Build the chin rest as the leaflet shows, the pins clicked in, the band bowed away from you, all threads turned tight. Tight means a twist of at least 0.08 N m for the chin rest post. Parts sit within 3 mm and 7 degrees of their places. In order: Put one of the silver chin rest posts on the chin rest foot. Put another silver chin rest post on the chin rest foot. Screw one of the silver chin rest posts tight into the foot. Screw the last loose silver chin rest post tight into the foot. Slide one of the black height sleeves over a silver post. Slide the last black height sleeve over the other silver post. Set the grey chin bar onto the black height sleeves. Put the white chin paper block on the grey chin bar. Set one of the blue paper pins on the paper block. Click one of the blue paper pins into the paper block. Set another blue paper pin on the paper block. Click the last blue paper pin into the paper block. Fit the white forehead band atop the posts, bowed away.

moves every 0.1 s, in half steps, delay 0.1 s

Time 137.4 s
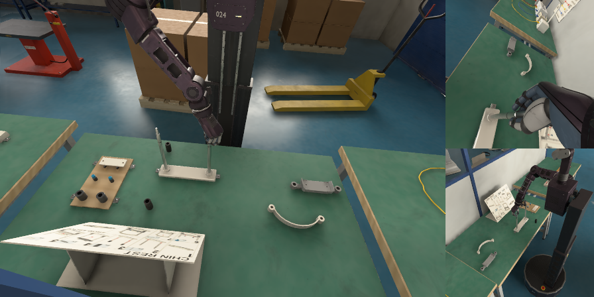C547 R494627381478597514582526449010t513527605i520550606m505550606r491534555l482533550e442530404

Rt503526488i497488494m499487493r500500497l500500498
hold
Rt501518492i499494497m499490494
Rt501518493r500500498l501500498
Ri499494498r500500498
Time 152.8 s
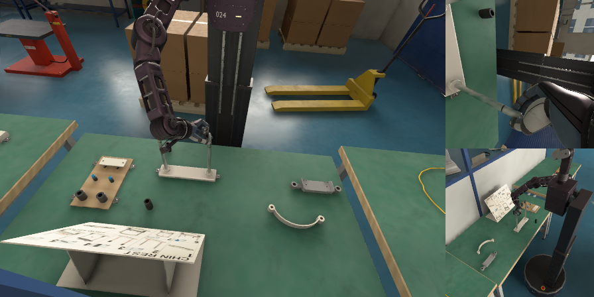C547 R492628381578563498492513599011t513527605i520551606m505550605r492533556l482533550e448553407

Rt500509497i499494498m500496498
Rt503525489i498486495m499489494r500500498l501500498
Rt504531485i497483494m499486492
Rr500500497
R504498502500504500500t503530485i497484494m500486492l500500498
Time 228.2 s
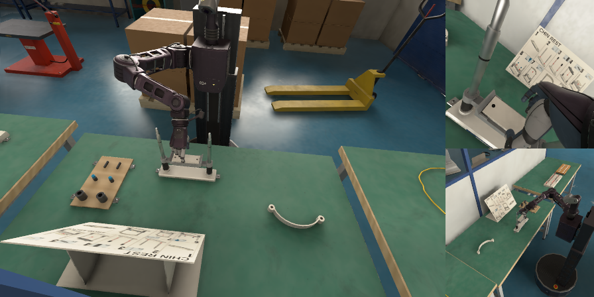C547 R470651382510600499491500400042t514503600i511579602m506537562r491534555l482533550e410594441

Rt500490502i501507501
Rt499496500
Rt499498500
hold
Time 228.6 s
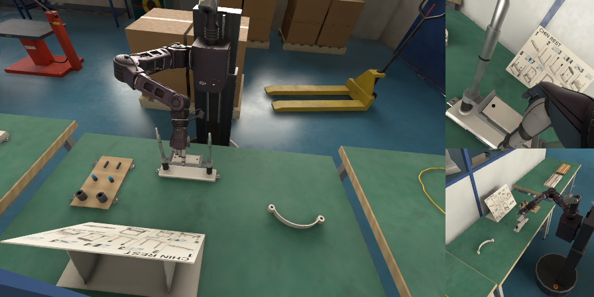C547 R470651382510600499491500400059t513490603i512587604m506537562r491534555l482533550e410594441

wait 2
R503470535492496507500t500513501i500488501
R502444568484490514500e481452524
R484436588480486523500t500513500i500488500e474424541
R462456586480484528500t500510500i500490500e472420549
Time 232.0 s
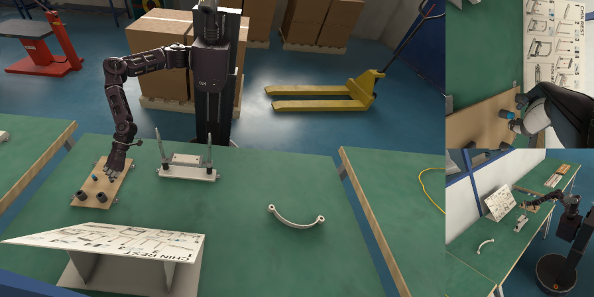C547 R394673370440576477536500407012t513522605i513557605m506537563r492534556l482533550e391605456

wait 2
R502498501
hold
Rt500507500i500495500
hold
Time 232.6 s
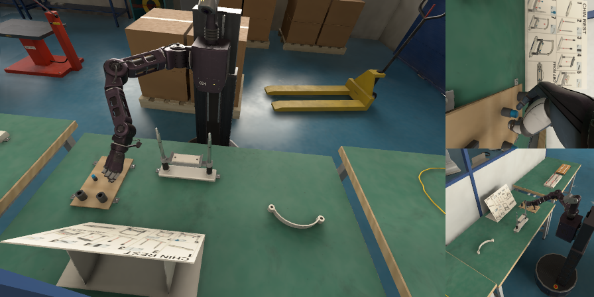C547 R392675370440576477536500407012t513522605i513557605m506537563r492534556l482533550e392606456

Ri500495500
Rt500506500i501495500
Rt500505500i501495500
Rt500503499i500497499m500500499r500500499
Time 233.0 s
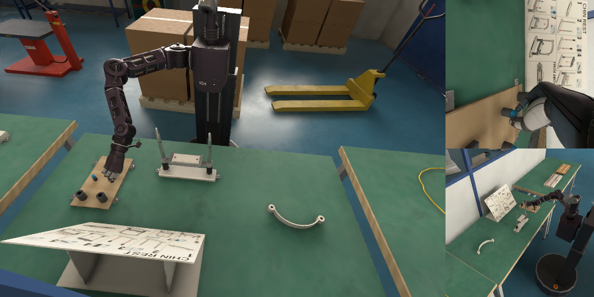C547 R392675370440576477536500407003t513529605i513552606m506537563r492534556l482533550e392606456

Rt501507497i501493497m500500498r500500498l500500499
Rm500500497r500500497l500500498
Rt500508497i501492498
Rm500500497r500500498l500500498
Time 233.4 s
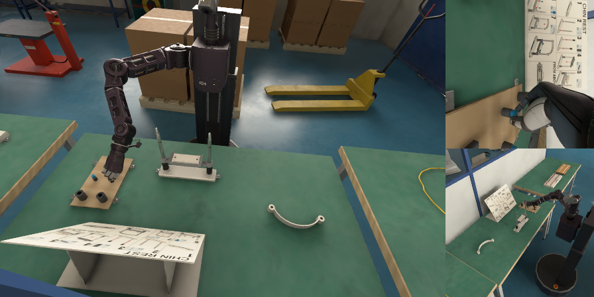C547 R392675370440576477536500407002t513530605i513551605m506537561r492534554l482533549e392606456

Rr500500498l500500498
hold
Rt501507498m500500497r500500498l500501498
hold
R502492501
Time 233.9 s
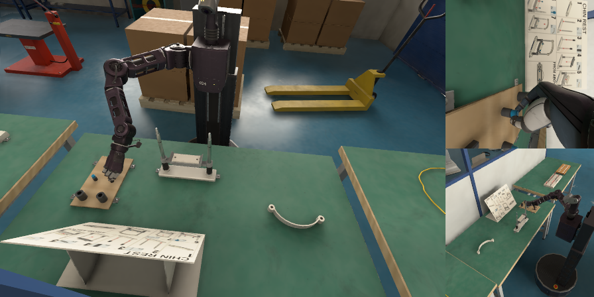C547 R392675370440576477536500407001t513530604i513551606m506537558r492534551l482533546e392606456

R502484501
R502474501r500501499
R504468502
R502458501
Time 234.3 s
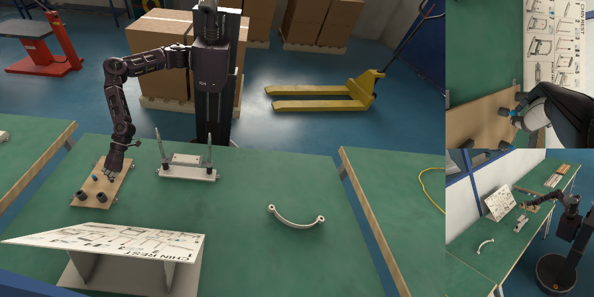C547 R392672370440576477536500407001t513530604i513551606m506537556r492534550l482534545e391604456

R502454501
R501466503
hold
hold
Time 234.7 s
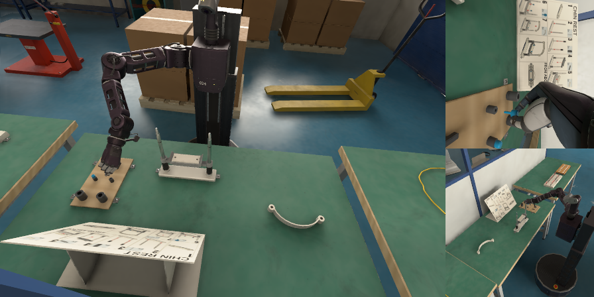C547 R393665370440576477536500407001t513530604i513551606m506537556r492534550l482534545e391600457

hold
R538488523500494500500
R573478547500490500500
R591470564499486502500
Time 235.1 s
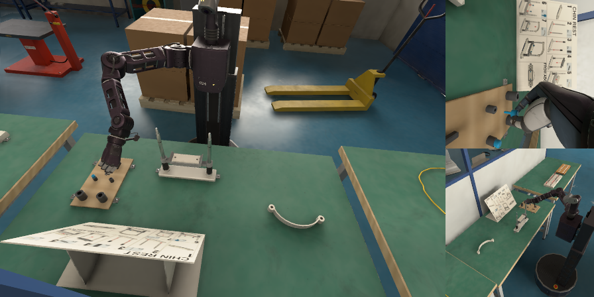C547 R394665371440577477537500407001t513530604i513551606m506537556r492534550l482534545e390599458

R592468567499486502500
R590464566502484501500
R588462565502484501500
R588456565500484500500
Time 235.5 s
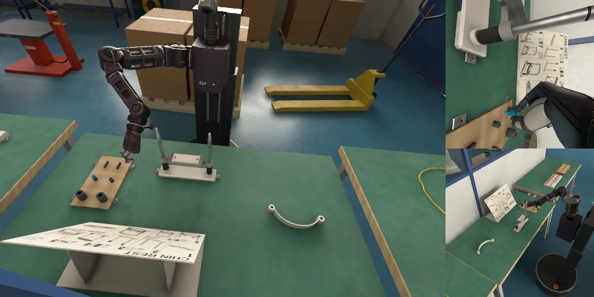C547 R412659383442576471546500411001t513530604i513551606m506537556r492534550l482534545e387596463

R588454561500484500500e505468503
R592454554500484500500
R597454543500482500500
R603460526501480498500
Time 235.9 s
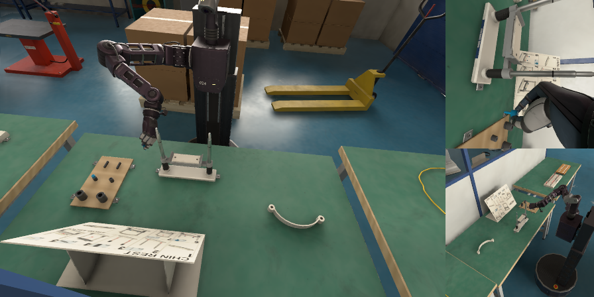C547 R429650394446576464555500417001t513530604i513551606m506537556r492534550l482534545e388590464

R607462508501480498500t502507499
R610472489499482497500
R609478478497482496500
R603488468498482495500e567486446
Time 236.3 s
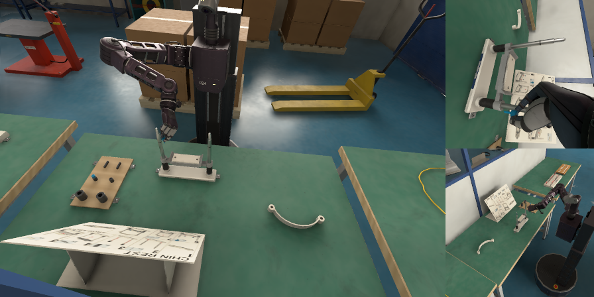C547 R449643396451576457565499424002t514529605i513550606m506537556r492534550l482534545e396585455

R597492461498484495500
R588496461500486496500
R581500462499488497500
R571506464497488496500
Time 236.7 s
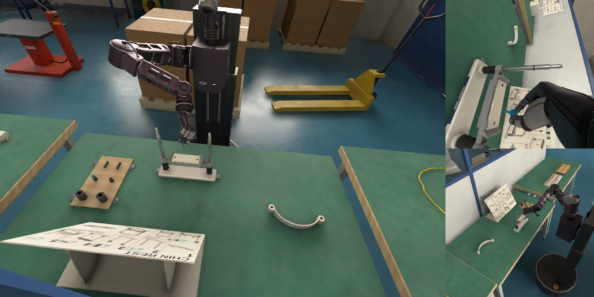C547 R468641389458577452573497432002t514529605i513551606m506537556r492534550l482534545e409583445

R562514468497490496500
R542526478
R523534489498496499500
R508528497
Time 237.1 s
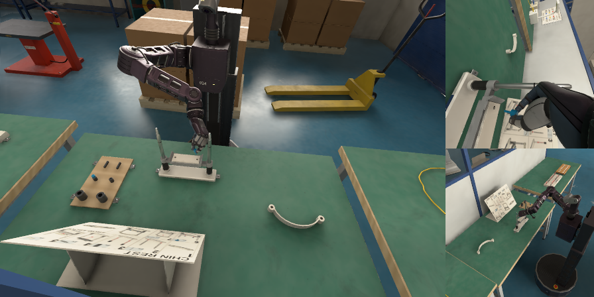C547 R480644383463578449577495436001t514530605i513551606m506537556r492534550l482534545e418586439

hold
hold
Rt500508498
hold
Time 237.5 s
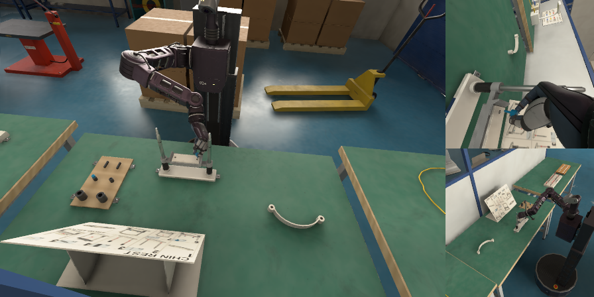C547 R481648382464577448578495437001t514529605i513551606m506537556r492534550l482534545e419589438

R502502501501500503500
R502510501503500508500
R504516502502500510500
R504518502501500507500
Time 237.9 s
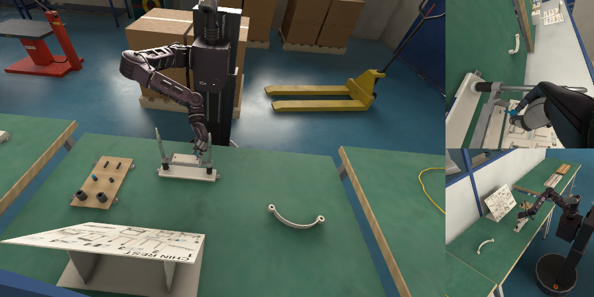C547 R481648382462577449578497437001t514530605i513551606m506537556r492534550l482534545e420589437

R501518503
R501518503
R502514501
R502510501
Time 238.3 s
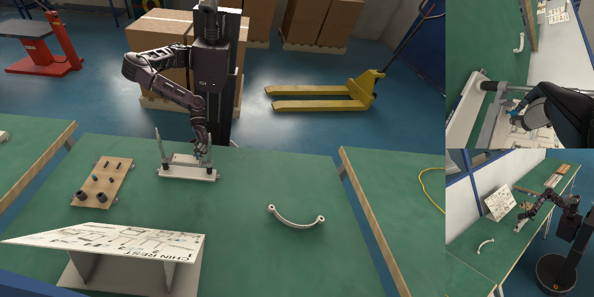C547 R481652382460576449578499437001t513530605i513551606m506537556r492534550l482534545e421590436

hold
hold
hold
Rt501504499i501496499
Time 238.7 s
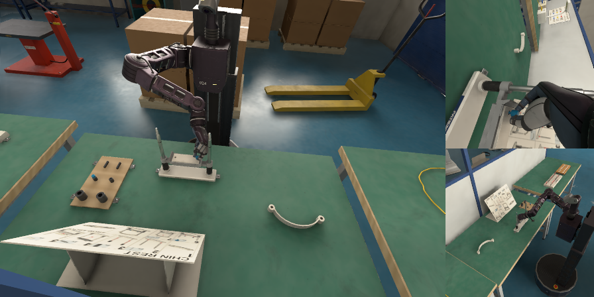C547 R481653382460576449578499437001t513530605i513551606m506537556r492534550l482534545e421591436

Rt500499500i500499500
Rt500498500i500502500
Rt500496500i499504500
Rt500493499i499506499m500500502r500500501l500500501
Rt500495499m500501503r500499503
